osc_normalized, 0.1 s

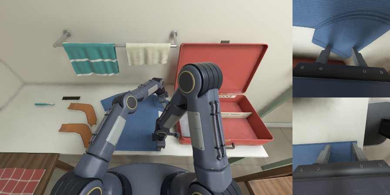R 316 -76 18, 0 1 -100, -100 -1 0, 58. L 626 -142 18, 0 -31 -95, 100 0 0, 57. Base. Head 0 50. Camera 51 -1 776, 64 0 -77, 0 -100 0

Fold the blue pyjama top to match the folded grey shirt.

[0.000, -0.001, -0.006, 0.000, 0.000, 0.000, -0.06, 0.000, 0.000, -0.006, 0.000, 0.000, 0.000, -0.03, 0.000, 0.000, 0.000, 0.000, 0.000]
